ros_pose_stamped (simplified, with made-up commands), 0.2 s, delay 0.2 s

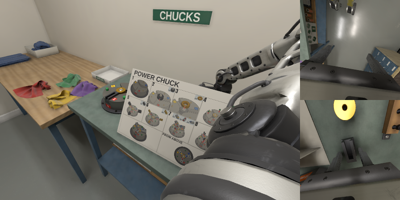R 154 -640 911, 0 0 -100, 18 -98 0, 51. L 357 188 1307, 0 0 -100, 0 100 0, 110. Base. Head -53 36. Camera 93 -70 1358, 49 -65 -58, -79 -61 0
right_pose: {position: {x: 0.1540, y: -0.6403, z: 0.9111}, orientation: {x: -0.996, y: -0.092, z: -0.002, w: 0.000}}
right_gripper: {position: 0.0510}
left_pose: {position: {x: 0.3571, y: 0.1881, z: 1.3071}, orientation: {x: -0.001, y: 1.000, z: 0.000, w: 0.000}}
left_gripper: {position: 0.1100}
base: {forward: 0.0000, left: 0.0000, turn_left: 0.000}
head: {pan: -0.919, tilt: 0.621}

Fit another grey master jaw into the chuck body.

right_pose: {position: {x: 0.1535, y: -0.6395, z: 0.9031}, orientation: {x: -0.996, y: -0.092, z: 0.000, w: -0.001}}
left_pose: {position: {x: 0.3570, y: 0.1883, z: 1.3071}, orientation: {x: -0.001, y: 1.000, z: 0.000, w: 0.000}}
head: {pan: -0.918, tilt: 0.620}
